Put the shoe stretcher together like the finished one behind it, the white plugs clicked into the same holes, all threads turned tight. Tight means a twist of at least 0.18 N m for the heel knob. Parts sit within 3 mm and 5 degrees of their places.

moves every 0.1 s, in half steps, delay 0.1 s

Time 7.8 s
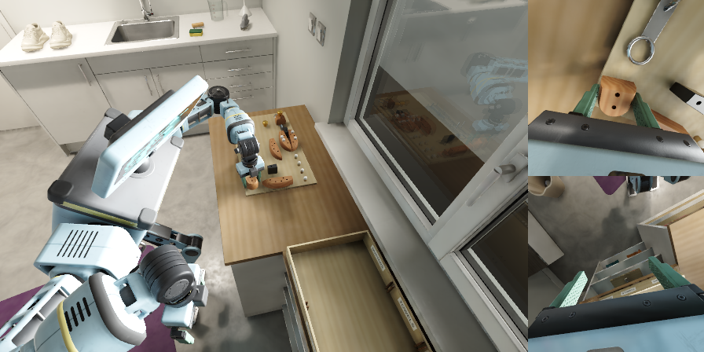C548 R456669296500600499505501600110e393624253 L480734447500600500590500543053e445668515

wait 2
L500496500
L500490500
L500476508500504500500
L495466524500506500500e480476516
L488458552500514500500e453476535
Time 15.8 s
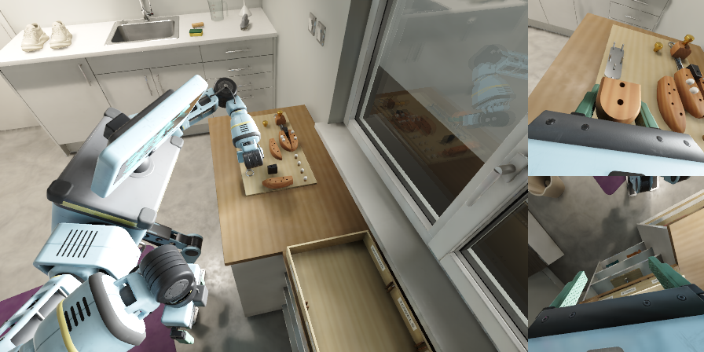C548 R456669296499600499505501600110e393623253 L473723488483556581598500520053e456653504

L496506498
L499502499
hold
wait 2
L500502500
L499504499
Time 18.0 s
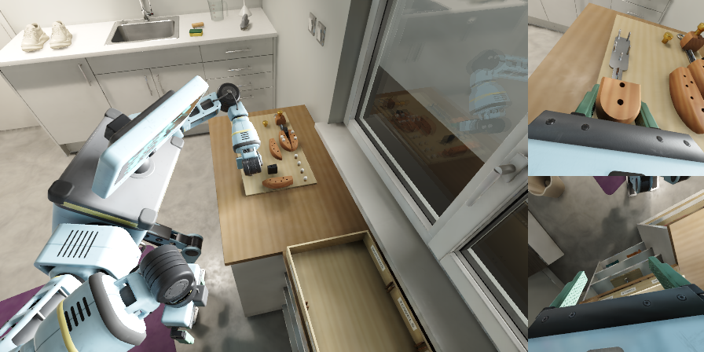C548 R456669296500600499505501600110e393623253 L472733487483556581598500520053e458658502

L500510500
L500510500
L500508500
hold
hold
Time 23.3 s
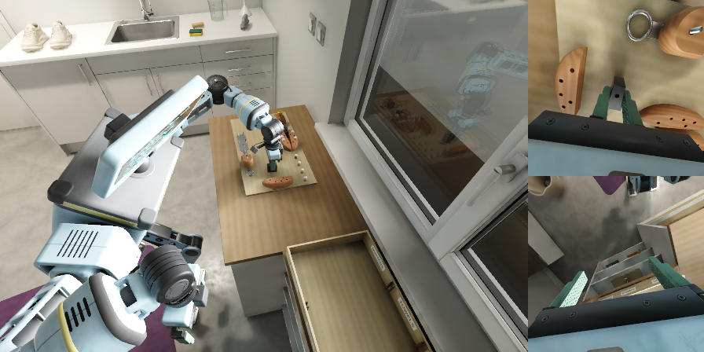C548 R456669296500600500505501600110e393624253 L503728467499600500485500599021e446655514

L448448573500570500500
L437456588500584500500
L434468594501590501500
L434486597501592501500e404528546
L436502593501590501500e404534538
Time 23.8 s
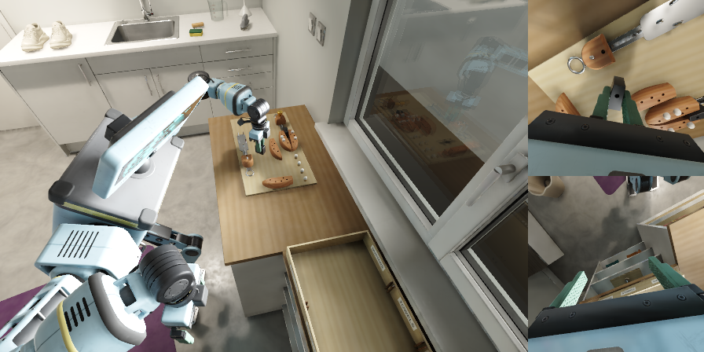C548 R456669296500600500505500600110e393624253 L488717488500600500553500585021e425656527

L437512591501588501500
L436520590501586501500
L446520577500574500500
L466518551501548501500
L484512523501526501500
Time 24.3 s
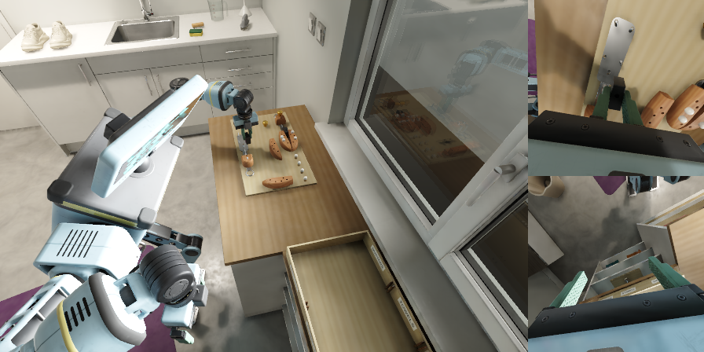C548 R456669296500600500505501600110e393623253 L472721512500600500597500525021e398667534

L496506507
hold
hold
L493502496
L488504492
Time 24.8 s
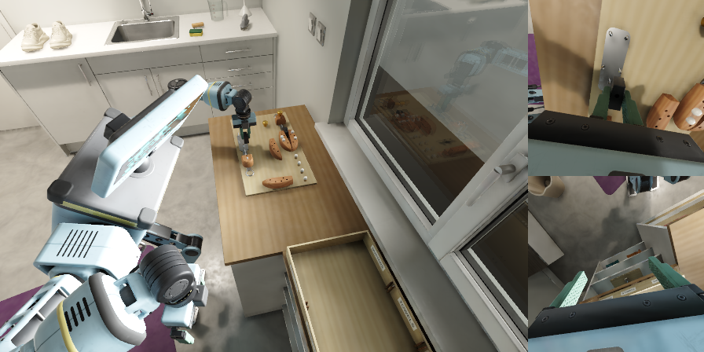C548 R456669296500600499505501600110e393623253 L471722512499600500598500520021e398668534

L485506490
L485508490
L490510493
L496510498
L500510500
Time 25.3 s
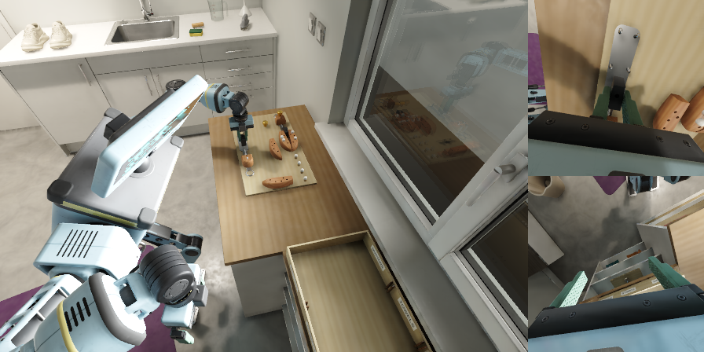C548 R456669296500600499505501600110e393623253 L468724510500600500598500520021e395669534

L501510501
hold
L500502500
hold
hold
L500508500
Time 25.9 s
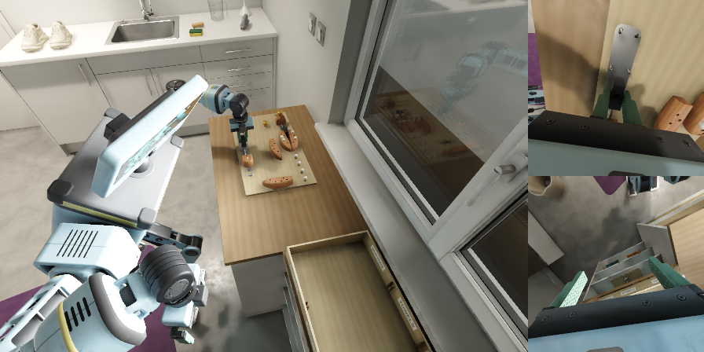C548 R456669296500600499505501600110e393623253 L468726510499600500598501520021e395669534

L500516500
L500518500
L500514500
L500510500
L500508500
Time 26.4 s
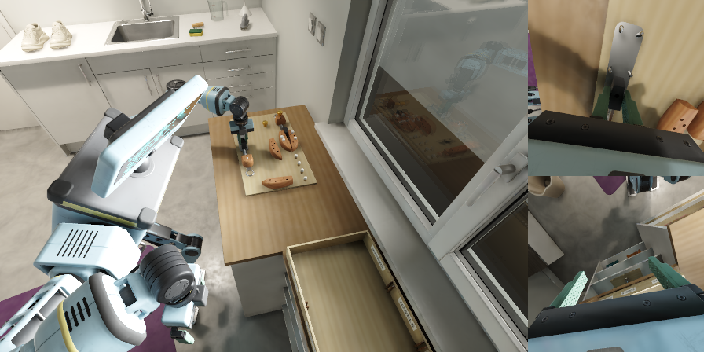C548 R456669296500600499505501600110e393623253 L468730510499600500598501520021e395669534

hold
hold
L501500501500500500510
L501500501500500500509
hold
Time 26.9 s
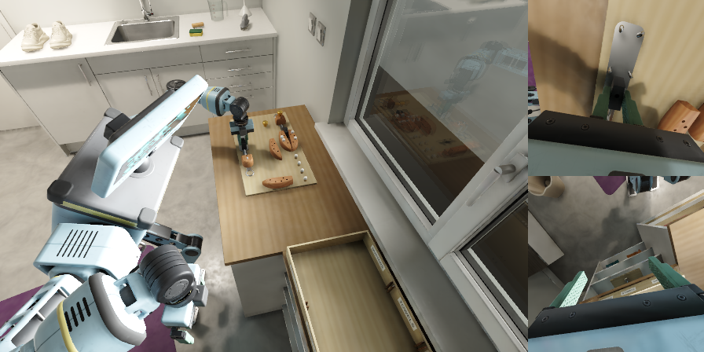C548 R456669296500600499505501600110e393623253 L468730510499600500598501520030e395669534

hold
L499498499
L499486499
L500472500
L500464500
L500464497
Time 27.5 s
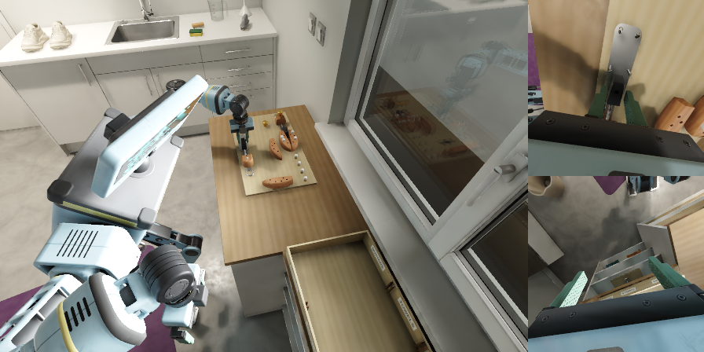C548 R456669296500600499505501600110e393623253 L468725510500600500598500520030e395669534

L508470488500492500500
L519480471500480500525
L543486441500460500500
L561488413500442500500
L572490395500432500500
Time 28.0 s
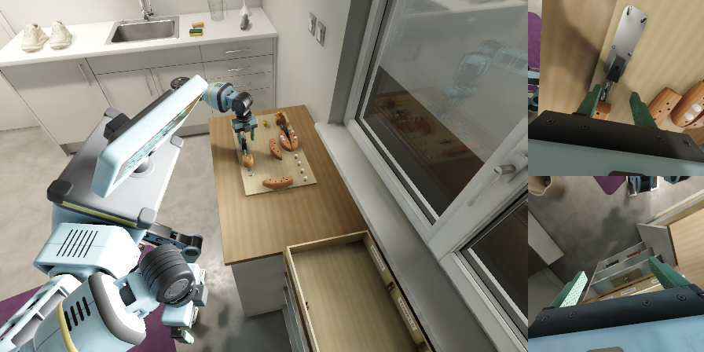C548 R456669296500600499505501600110e393623253 L476720498499600500589500547055e408664533

L575492389500428500500e619454460
L573496388500426500500e618454450
L575500389499424499500e615466439
L575512389499424499500e612478429
L575518389499426499500e605486422
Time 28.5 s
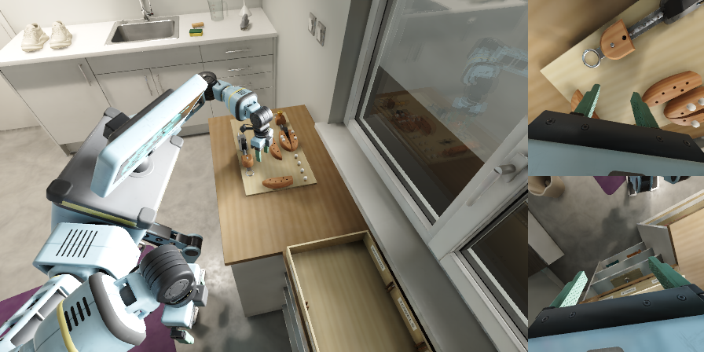C548 R456669296500600499505501600110e393623253 L495719471499600500545500589055e433655523

L573522394500428500500e597490413
L569524401499434499500e582498415
L549520430500452497500e556502434
L528512460500470497500
L510508485
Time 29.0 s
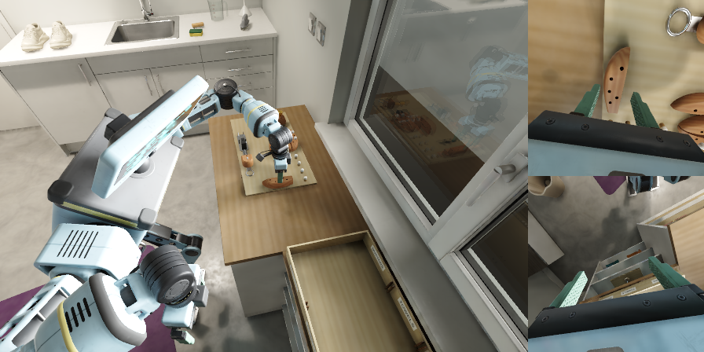C548 R456669296499600500505501600110e393624253 L511726447499600501489499599055e459653500

L504498496499496499500
hold
hold
hold
hold
L500510503
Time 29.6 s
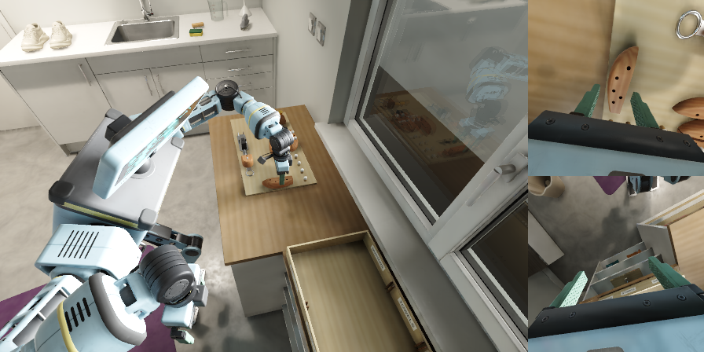C548 R456669296500600499505501600110e393624253 L512725446500600500487500599055e459653499

L501522504
L501534504
L501538501
L500534500
L500526500
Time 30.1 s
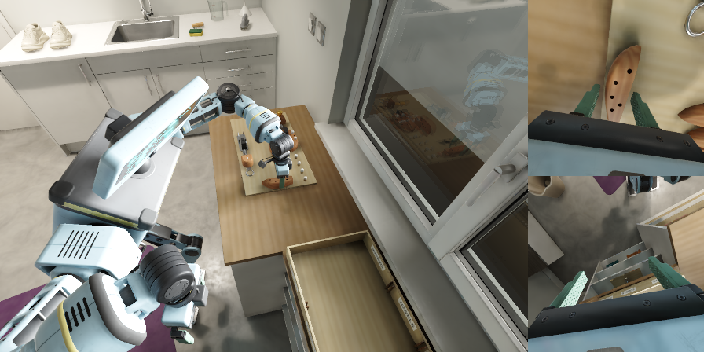C548 R456669296500600499505501600110e393624253 L512734447499600500487500599055e460657499

L500516500
L500508500
hold
hold
L500500500500500500471
hold
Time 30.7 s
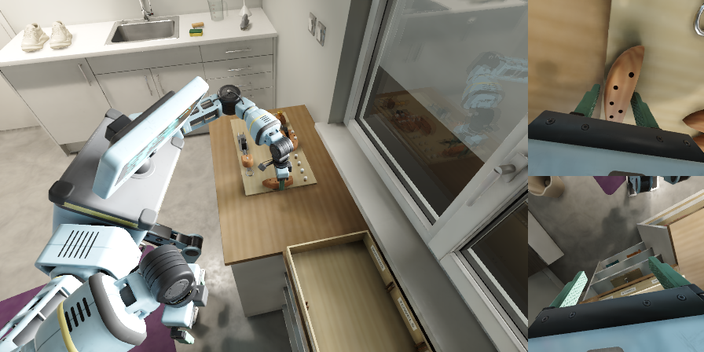C548 R456669296500600499505501600110e393624253 L512736447500600500487500599055e460658499

hold
hold
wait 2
L500490500
L499478501500502500500
L493464510500508500500
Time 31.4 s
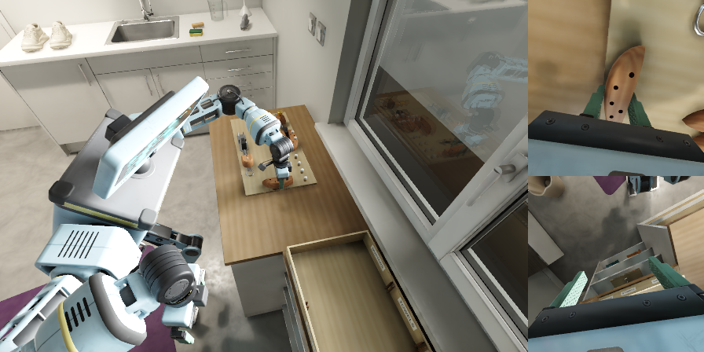C548 R456669296500600499505501600110e393624253 L512734447500600500487500599039e460657499

L479458522500516500500e476474525
L454450551500532500500
L431446578500550500500
L417448596500560503500
L413452600500566503500
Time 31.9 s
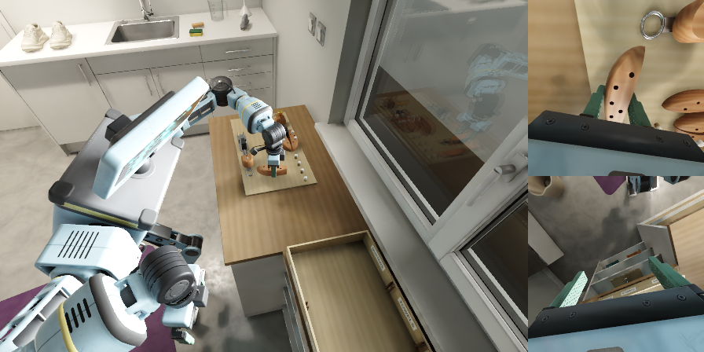C548 R456669296500600500505500600110e393624253 L500722460500600500517500599038e443653516

L411464602501568501500
L411478602501568501500
L411492602501566501500
L411504602501566501500
L410516603501568501500
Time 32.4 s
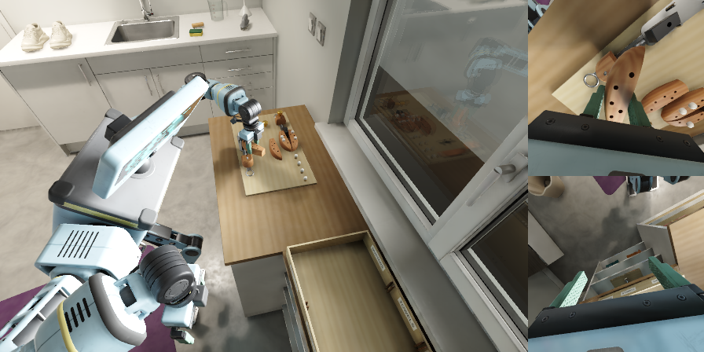C548 R456669296500600500505500600110e393624253 L479715484500600500567500574038e417660530

L411522602501568501500
L414526599501564501500
L422526589501558501500
L445526562501542501500e421534492
L469524534501524501500
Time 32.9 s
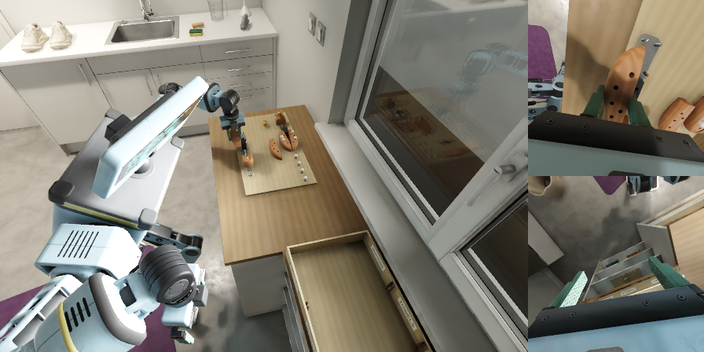C548 R456669296500600500505500600110e393624253 L456720510500600500597500523038e383673534

L490522515
L497518506500502500500
L499510501
hold
L501500499
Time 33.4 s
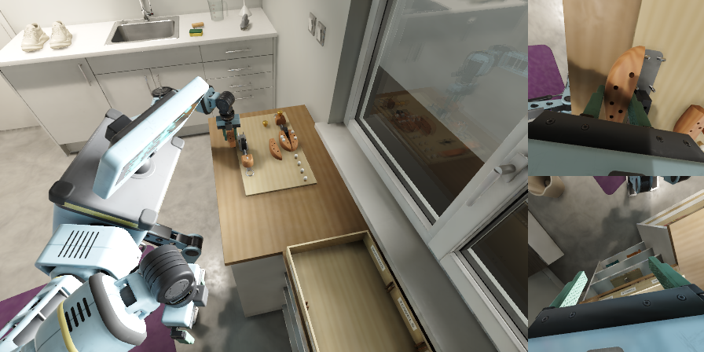C548 R456669296500600499505501600110e393624253 L452725515500600500599500513038e377676533

hold
hold
L504500504
L511502512
L522504523
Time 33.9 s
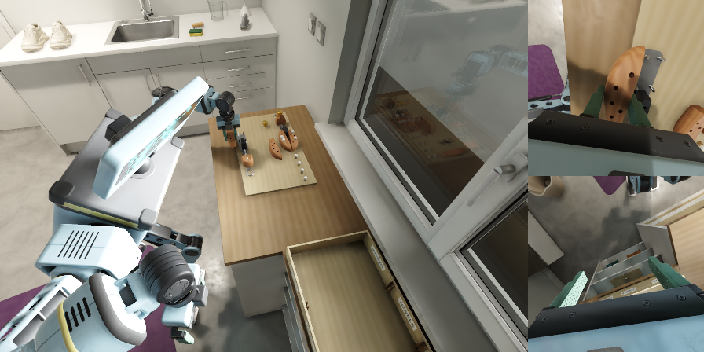C548 R456669296500600499505501600110e393624253 L453725515500600500599500513038e378675533

L530504532
L527504526
L518504516
L507506507
L501510501
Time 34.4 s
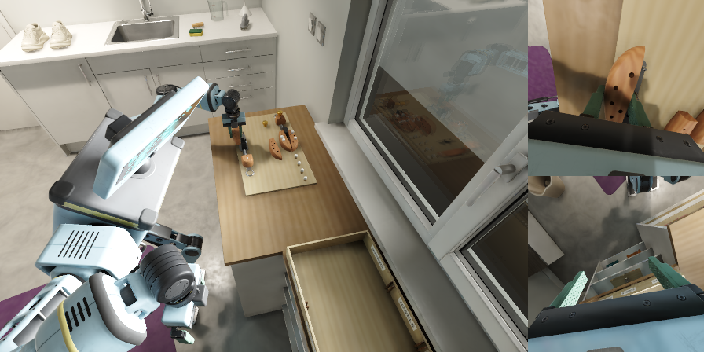C548 R456669296500600499505501600110e393624253 L459727521500600500599500513038e383674534

L500510500
L500508500
L500506500
hold
hold
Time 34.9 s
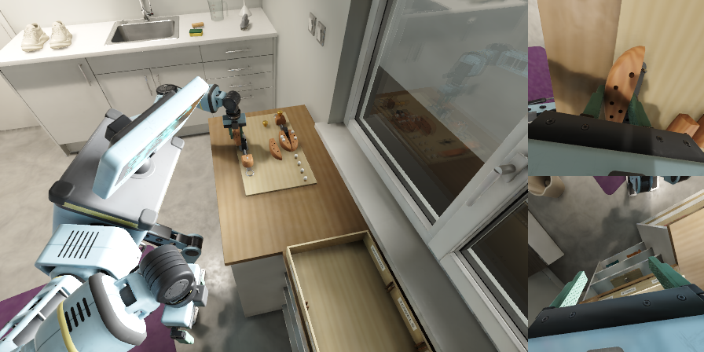C548 R456669296500600499505501600110e393624253 L459729521500600500599500513038e383674534

hold
L500508500
L500518500
L500522500
L500518500
L500514500e501508499
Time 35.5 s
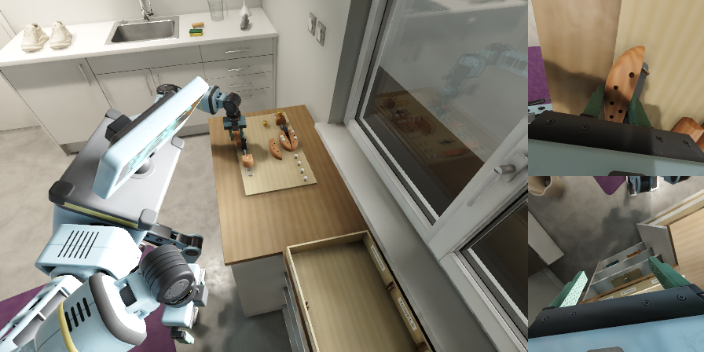C548 R456669296500600499505501600110e393624253 L459733521500600500599500513038e383673534

L500510500
hold
hold
L500502500500500500510
L500502500500500500505
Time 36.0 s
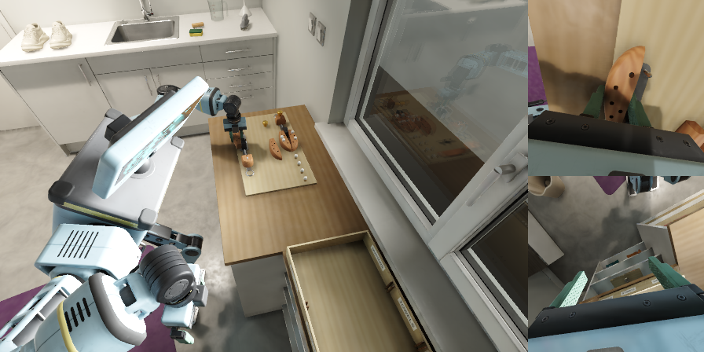C548 R456669296500600499505501600110e393624253 L459734521500600500599500513038e383674534

L500498500
L500482500
L500468500
L500458500
L501454499
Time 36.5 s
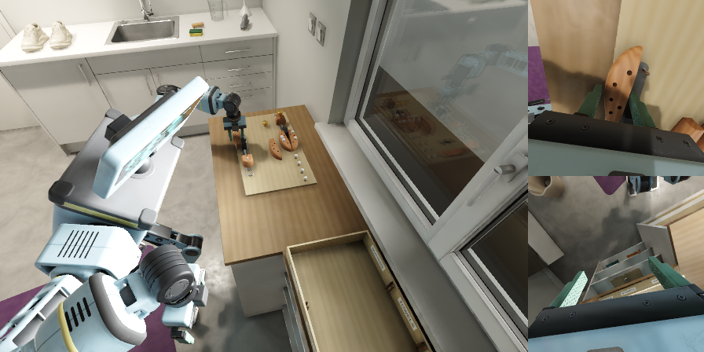C548 R456669296500600499505501600110e393624253 L459730521500600500599500513044e382674534

L516460493499498501500
L539472486499496501508
L575480472500492500500
L605484460500490500500
L622490452500490500500
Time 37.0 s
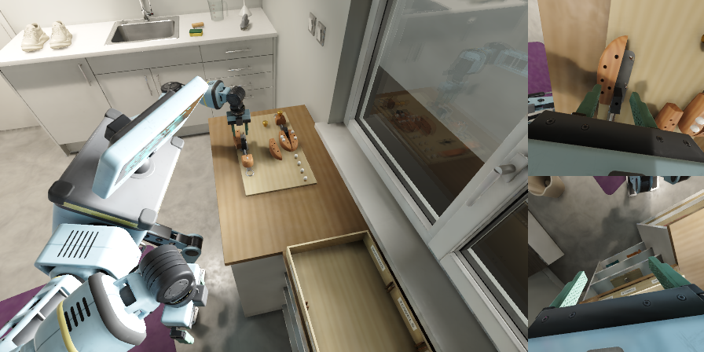C548 R456669296500600499505501600110e393624253 L470721517500600499599500517051e399668534

L623498451501490499500
Re501500501 L622510452501488499500e626462462
L616520455500490500500e619470455
L587520468501492499500e588482459
L552520479
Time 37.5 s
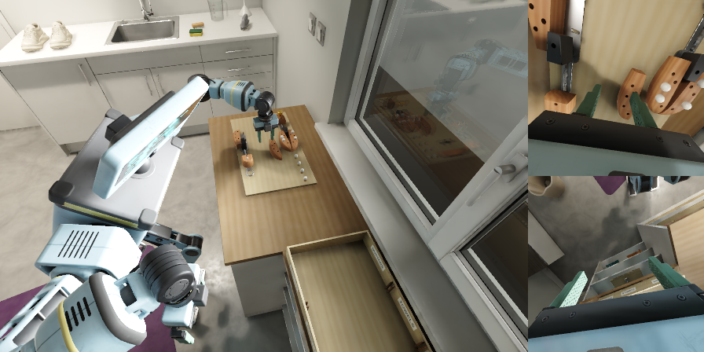C548 R456669296500600499505501600110e393624253 L502723504499600500596501526051e431659525

L523510492499498499500
hold
hold
L500500500501500499500
hold
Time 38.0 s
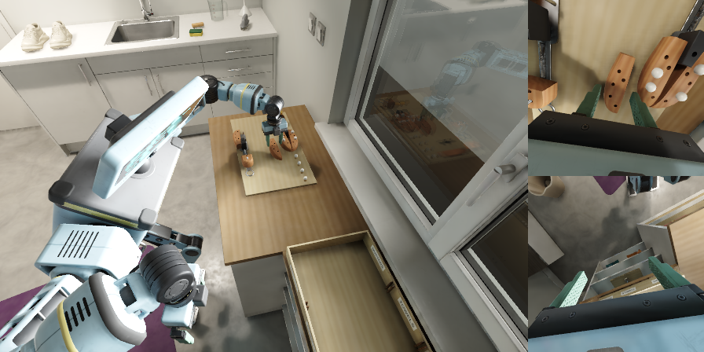C548 R456669296500600499505501600110e393624253 L507725503500600500596501528051e433659523

hold
L497510503
L496522504
L496532504
L499536501
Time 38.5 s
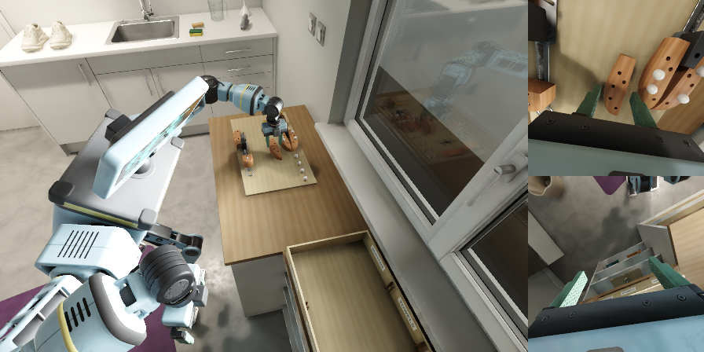C548 R456669296500600499505501600110e393624253 L506728503500600500596500528051e433660524

L500534500
L501528499
L500518500
hold
L500502500
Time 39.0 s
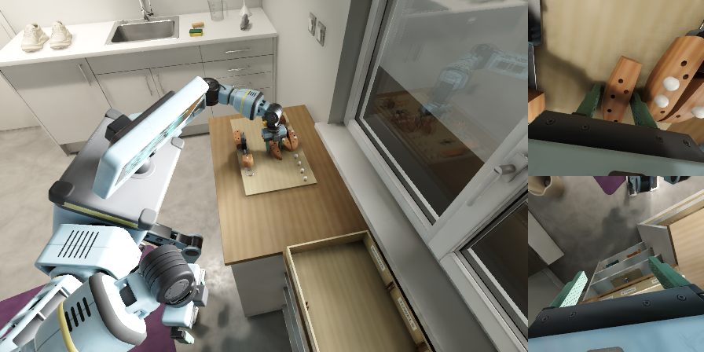C548 R456669296500600499505501600110e393624253 L506735503500600500596500528051e434662523

L500500500500500500475
hold
L500500500
hold
hold
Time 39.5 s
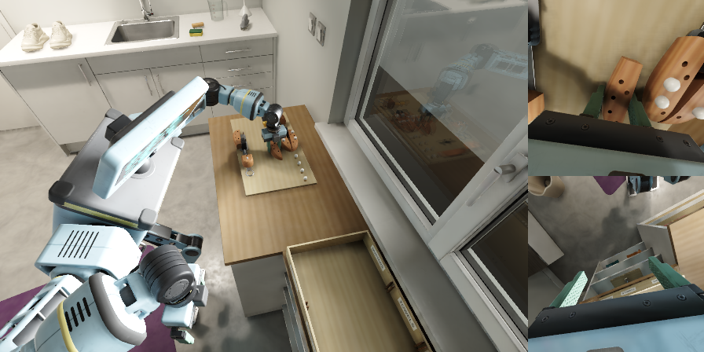C548 R456669296500600499505501600110e393624253 L506736503500600500596500528039e434663523

hold
L500496500
L500492500
L499482501500494500500
L496472504500482500500
L490462510500460500500
Re500500500 L482454516500436500500e476484512
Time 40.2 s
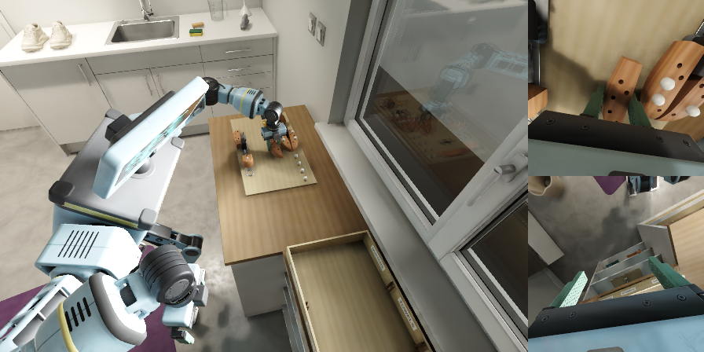C548 R456669296500600499505501600110e393624253 L506731504500600500593500537039e432661524

L475450523500414500500e470486514
L471448524500398500500e465490516
L469452526500392500500e465496516
L472456526500390500500e466494513
L471468527499390501500
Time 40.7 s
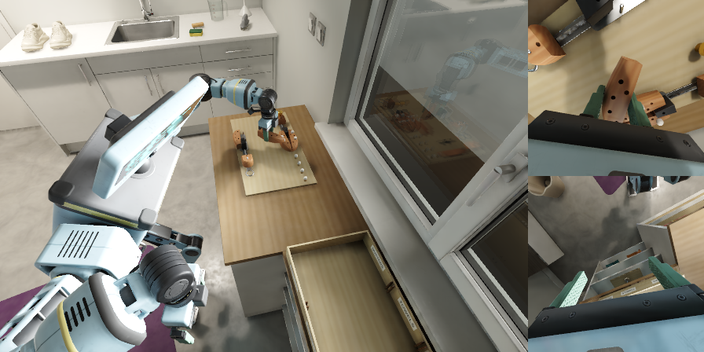C548 R456669296500600499505501600110e393624253 L499719509500600501540499591039e424659528

L469480526499390501500
L471496527500390500500
L471508527500390500500
L471516527500390500500
L472522526499390501500
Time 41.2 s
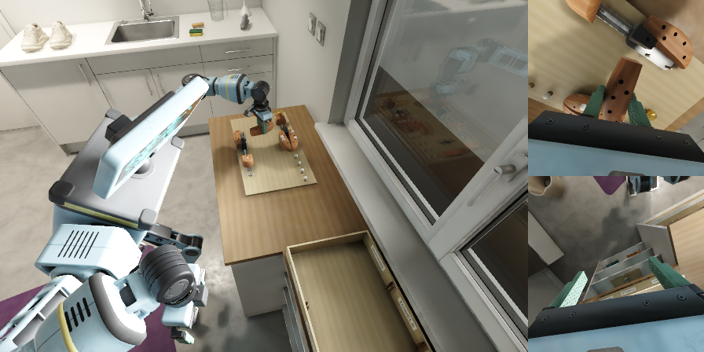C548 R456669296500600500505500600110e393624253 L491715517500600500434500575039e414662531

L472528526499390501500
L471530524500394500500
L474530522500406500500
L481526518500422500500
L487518512500448500500
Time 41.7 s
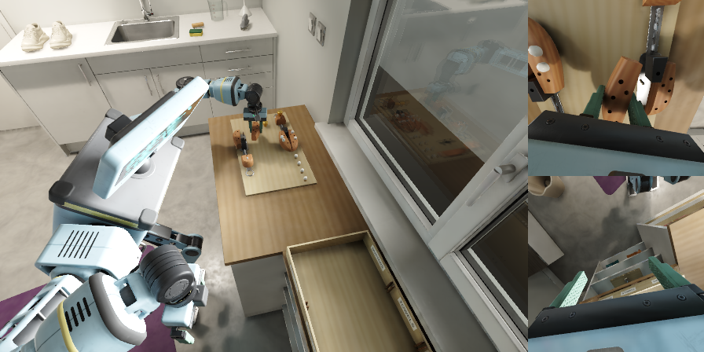C548 R456669296500600500505501600110e393624253 L483723524499600499400499491039e407666533

L493512507500474500500
L499506501500490500500
L500502500
hold
hold
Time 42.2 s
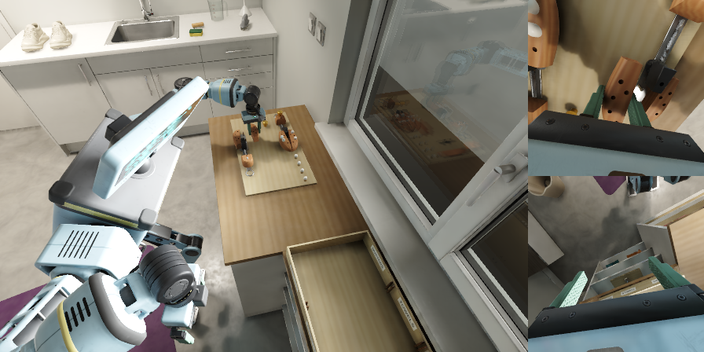C548 R456669296500600499505501600110e393624253 L482725525499600499404499472039e406666533

L492500500
L482502501
L465504500
L453506500500502500500
L460506501
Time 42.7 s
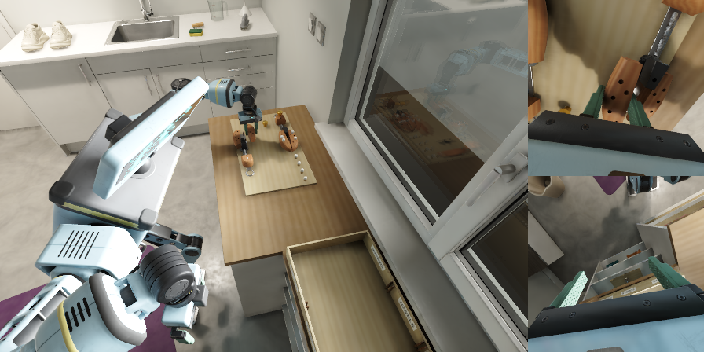C548 R456669296500600499505501600110e393624253 L475726525500600499404499473039e399668534

L474506502
L489508500
L497510500
L501510499
L501510499
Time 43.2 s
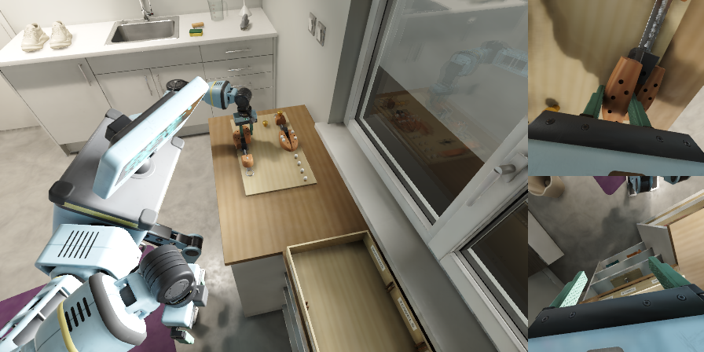C548 R456669296500600499505501600110e393624253 L472728525499600499404499473039e395669534

L500506500
L500502500501500499500
hold
hold
L500510500
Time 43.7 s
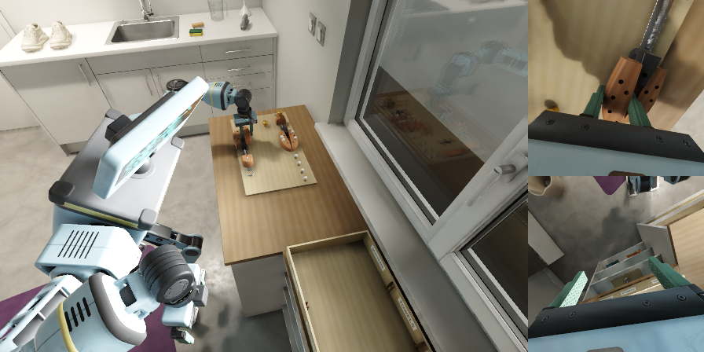C548 R456669296500600499505501600110e393624253 L472729525500600500404500473039e395669534

L500520500
L500522500
L501518501
L501514501
L500510500
